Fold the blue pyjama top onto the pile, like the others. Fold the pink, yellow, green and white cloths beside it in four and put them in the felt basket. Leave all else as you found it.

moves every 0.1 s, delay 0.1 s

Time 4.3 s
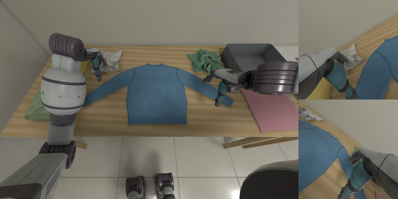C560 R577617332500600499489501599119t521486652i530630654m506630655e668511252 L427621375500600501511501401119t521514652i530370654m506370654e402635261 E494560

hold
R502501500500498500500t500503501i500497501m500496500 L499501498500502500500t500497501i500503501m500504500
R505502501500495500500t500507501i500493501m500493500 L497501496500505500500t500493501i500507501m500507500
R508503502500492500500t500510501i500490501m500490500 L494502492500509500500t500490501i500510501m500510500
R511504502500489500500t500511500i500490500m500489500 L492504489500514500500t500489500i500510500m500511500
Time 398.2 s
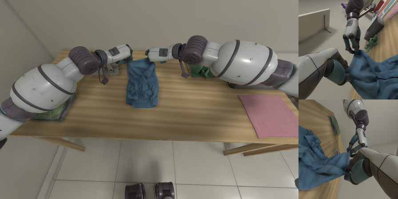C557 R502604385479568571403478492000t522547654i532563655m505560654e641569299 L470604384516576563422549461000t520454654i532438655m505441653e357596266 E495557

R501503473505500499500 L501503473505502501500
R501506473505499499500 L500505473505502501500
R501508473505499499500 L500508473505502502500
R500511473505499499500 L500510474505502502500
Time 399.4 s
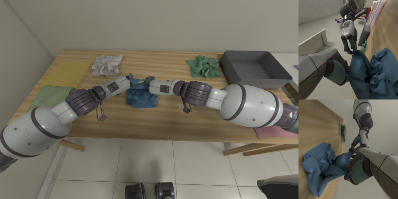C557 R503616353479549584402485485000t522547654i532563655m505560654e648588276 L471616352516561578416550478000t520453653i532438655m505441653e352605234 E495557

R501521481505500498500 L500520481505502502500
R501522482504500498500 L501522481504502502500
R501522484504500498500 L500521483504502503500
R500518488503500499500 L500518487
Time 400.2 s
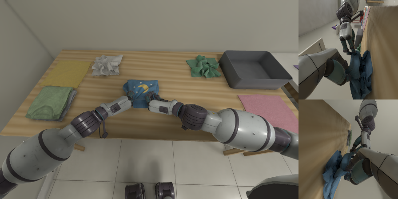C557 R504630340479541589402490482000t522547654i532563655m505560654e648600261 L472630340516552584412547487000t520453653i532438655m505441653e354611217 E495557

hold
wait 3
R500502500 L500502499
R500505499 L500505498
R501508498500499499500 L500508497500501501500
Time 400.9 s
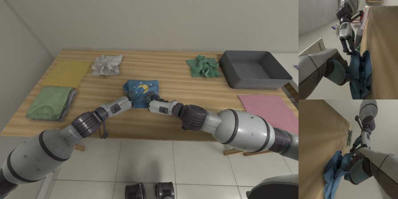C557 R503630340479541589402490482000t522547654i532563655m505560654e648600261 L472630339516553584412547487000t520453653i532438655m505441653e355611216 E495557

R501509497 L501509496
R500510497 L501510495500501502500
R500510496 L501511495
R500508496500500499500 L501509496500501501500
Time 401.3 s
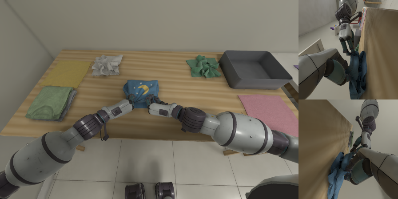C557 R504635338478541589402490481000t522547654i532563655m505560654e647601259 L472634338515552584411545488000t520453653i532438655m505441653e355612215 E495557

R500506498 L501506497
L500503499500501501500
R501502500
hold
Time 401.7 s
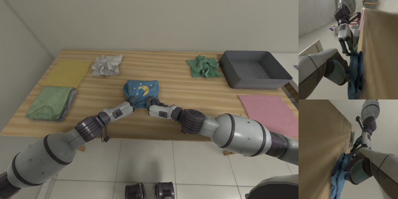C557 R504637338479541589402491481000t522547654i532563655m505560654e647603258 L473637337516552584411544489000t520453653i532438655m505441653e356612214 E495557

hold
Rt503529488
Ri497480491m501492495 Lt504470488i496519491m501506497
Rt502519492i497490495m501500497 Lt503480492i497510495m501498499
Rt500499498i499508500m501512501 Lt502500498i499490501m500487501
Rt500485500i501518501m501518501 Lt502515500i499480500m500482502
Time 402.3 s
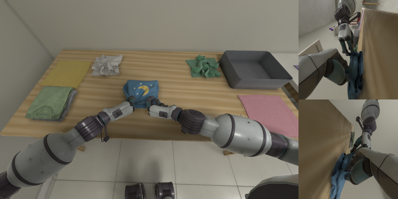C557 R504637338479541589402491481000t521548653i529564655m505561654e647603258 L473637337516553584411544489000t520452653i531437655m506440653e355612214 E495557

Rt501481501i501521500m500522501 Lt501519501i498479500m500477502
Ri500518499m500516500 Lt500518501i499483499
Rt500493500i500507499 Lt500507500i500493499m500492500
Rt500499500m500502500 Lt500501500i500499500
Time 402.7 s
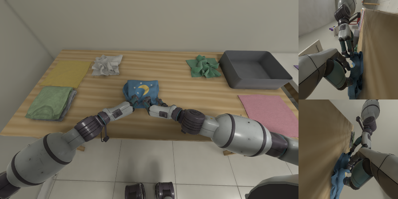C557 R504637338479541589402491481032t521532653i530584655m506583654e647602258 L473637337516553584411544489032t521468653i530416655m506416654e355612214 E495557

Ri500499500 Li500501500
Ri500499500
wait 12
R501498497 L499498497
R502497494 L498496494
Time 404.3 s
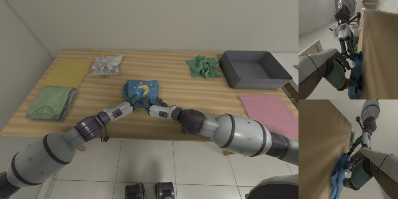C557 R504637338479541589402491481035t521530653i530585655m506585654e647602258 L473637337516553584411544489034t521469653i530415654m506415654e355612214 E495557

R503495491 L498493491
R503493488 L497492489
R504492488 L496492488
R505493488 L496491488
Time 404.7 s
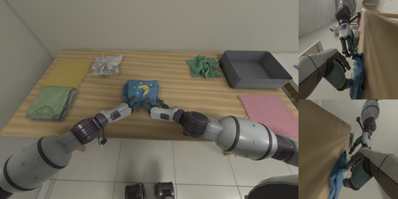C557 R505634333479541589402491481034t521530653i530585655m506585654e649601256 L471634333516553584411544489034t521469653i530415654m506415654e353610211 E495557

R505493487 L497492488
R504493487 L497492488
R503494490 L497493490
R503496493500500500500 L498495493
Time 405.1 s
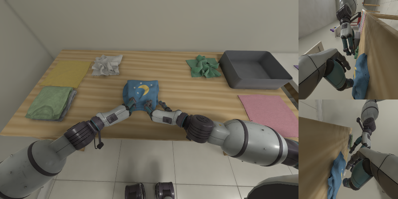C557 R507631328479541589402491481034t521530653i530585655m506585654e652598252 L470630328516553584411544489034t521469653i530415654m506415654e351607207 E495557

L499497497
hold
hold
hold
R500500500498500501500t500498500i500502500m500502500 L499500500498501500500t500502500i500498500m500498500
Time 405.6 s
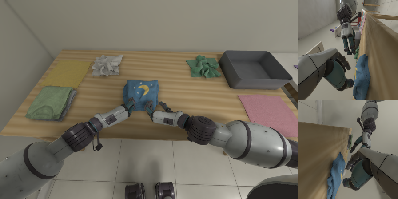C557 R508631327479541589402491481034t521530653i530585655m506585654e653597251 L470629326516553584411544489034t521469653i530415654m506415654e351605205 E495557

R501499500495500502500t500495500i500505500m500505500 L498500500497502500500t500505500i500495500m500495500
R501498501492500502500t500492500i500508500m500509500 L497499501495503500500t500509500i500491500m500491500
R501499502490500503500t500491500i500509500m500509500 L497499502493504500500t500509500i500491500m500491500
R502499503489500504500 L497499502493505499500
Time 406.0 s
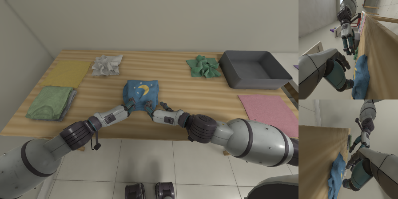C557 R508630327478547586403488481043t521526653i530590655m506590654e653595253 L469629326518556581410543490043t521474653i530410654m506410654e347601209 E495557

R502499503489500504500 L496500502493505499500
R501498503489500503500 L496500503492505500500
R501498504489500503500 L496499503492505500500
R501499505489500504500 L496499503493505500500
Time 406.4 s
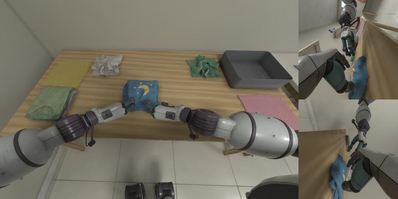C557 R508630328475558577403480484056t521520653i530596655m506596654e655590258 L468629327523564573410543491055t521480653i530404655m506404654e340588220 E495557

R501499505490500504500 L496500503493505500500
R501499504490500503500 L498500504493504500500
R501499504491500503500 L498500504493504500500e494474523
R501499505492500503500 L498500503494504500500e495475521
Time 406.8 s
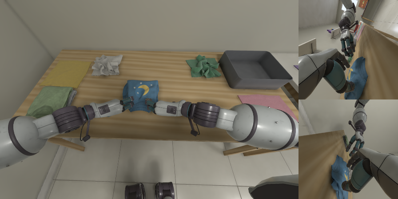C557 R509631329473568568404474488056t521520653i530596655m506596654e656585262 L467629328528571565410542493056t521480653i530404654m506404654e336575230 E495557

R501500504492500503500 L498500503494504500500
R501499504493500502500 L499500503495503500500
R500499504494500502500 L500500503495503500500
R500500504495500502500 L503500501496504499500e500479520
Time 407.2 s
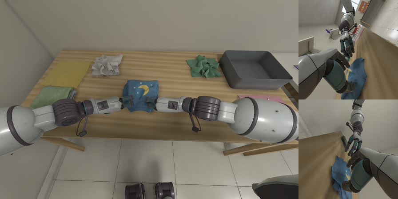C557 R509630330470574560405469492056t521520653i530596655m506596654e656581266 L466630329531576558409541494056t521480653i530404654m506404654e334565238 E495557

R500500503495500502500 L504500501496503499500
R500500502495500502500 L502501501496502499500
R500500503496500501500 L499500502497502500500e502472521
R500500504496500501500 L494500506497501502500e502475516
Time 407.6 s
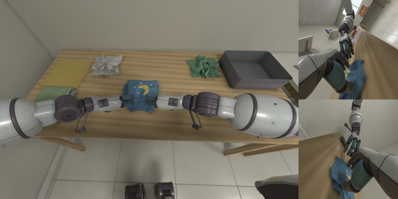C557 R509631331468578554406466494056t521520653i530596655m506596654e656579268 L467630329534578552409542495056t521480653i530404655m506404654e334557246 E495557

R500500504494500502500 L494503507496501502500e501491508
R500500505493500503500 L497503505495502501500
R500501506492500503500 L499501503494504499500
R500500508491500503500e499482516 L500500505493505499500
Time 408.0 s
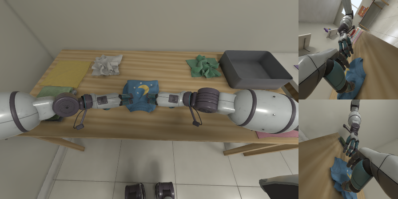C557 R509631333466581548407463497056t521520653i530596655m506596654e656576271 L465631331533582548408540495056t521480653i530404654m505404654e334552250 E495557

R500503510491500503500e498482518 L499503508494504499500
R500509515494500502500e495491516 L500509513496503499500
R499516516 L499516515
R499516515 L499517515
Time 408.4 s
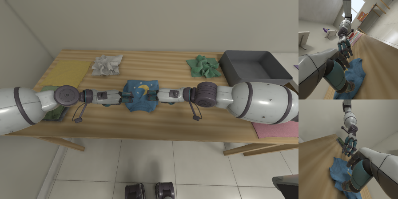C557 R509633337463585538409459502056t521520653i530596655m506596654e655570277 L465633334537585539409541497056t521480653i530404654m506404654e336559251 E495557

R499513511 L499513512
R500506506 L499506506
R500502501
L500500499
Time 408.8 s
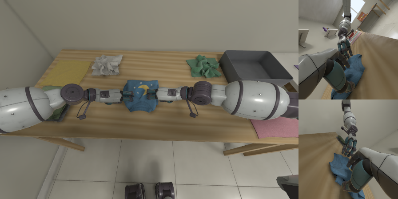C557 R508638341463585538409459502056t521520653i530596655m506596654e653571281 L464638339537585538409541497056t521480653i530404654m506404654e338564253 E495557

hold
R500501500 L500501500
R500504501 L500504501
R500507503 L500507502
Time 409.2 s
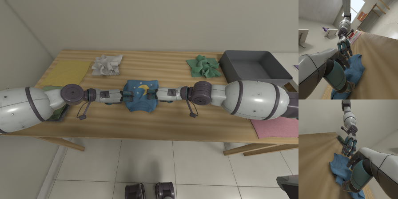C557 R508638341463585538409459502056t521520653i530596655m506596654e653571281 L464638339537585538409541497056t521480653i530404655m506404654e338564253 E495557

R500511504 L500511503
R500512505 L499512503
R499510504 L499510503
R500506503 L499506502
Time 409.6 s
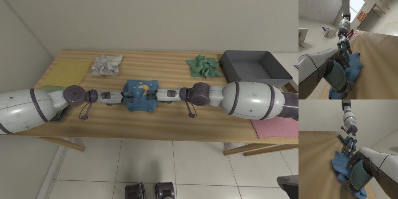C557 R508642343463585538409459502056t521520653i530596655m506596654e652572282 L464642340537585538409541497056t521480653i530404654m506404654e339567253 E495557

hold
Lt501502500
Lt502503500
Rt501497500 Lt502504500
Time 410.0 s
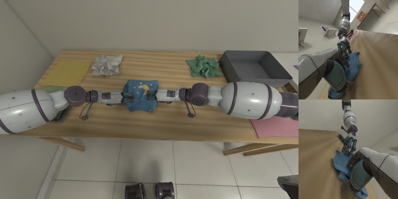C557 R508643344463585538409459502054t521522653i530596655m506596654e651572283 L464643341537585538409541497054t520478653i530404654m506404654e339568254 E495557

R499503501t501504500i500497500m500497500 L502503501500500501500t501498501i500503500m500503500
R498503501499500498500t501506500i500495500m500495500 L503504501499499502500t501497501i500505500m500505500e502491511
R497504501499501496500t501505500i500495500 L504505502499498503500
R496504501499502496500t501504500i500495500m500495500 L505505502499498504500t502496500i500505500m500505500
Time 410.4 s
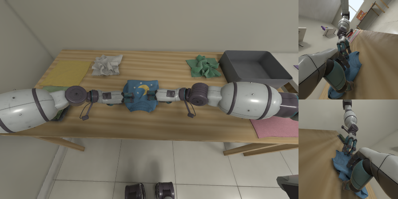C557 R508644344464586538408461502049t521524653i530594655m506594654e651573283 L464644341535586538408539496050t520476653i530406655m506406654e339565256 E495557

R497503501499502496500t501503500i500495500m500495500 L506505501499499504500t502497500i500505500m500505500
R497503502499502496500i500495500m500495500 L507505502499499503500t502497500i500505500m500505500
R497504502499502496500t501503500i500495500m500495500 L505505502498498504500t502497500i500505500m500505500
R497504501499501496500i500495500m500495500 L505505502498498504500t503498501i500505500m500505500e508475525
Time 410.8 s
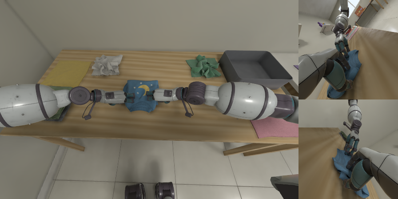C557 R507645344471588537406467505038t520529653i530588655m506588654e649578283 L465645341528588538406533494038t519471653i530413654m506412654e340557264 E495557

R497503501499501497500t502503501i500495500m500495500 L505504502499499503500t503498501i500505500m500505500e507482519
R498503501i500495500m500495500 L504504500t503498501i500505500m500505500e504495509
R498503501t502503501i500495500m500495500 L504505500t503496500i500505500m500505500e502504503
R498504501t502505500i500495500m500495500 L504505500t503495500i500505500m500505500
